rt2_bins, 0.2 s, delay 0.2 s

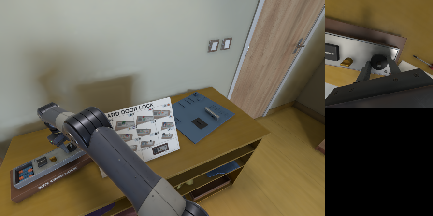R 660 229 94, -1 0 -100, 57 -82 0, 46. Base. Camera 13 107 734, 64 -43 -64, -55 -83 0

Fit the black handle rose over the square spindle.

0 128 128 128 128 128 128 171 128 128 128
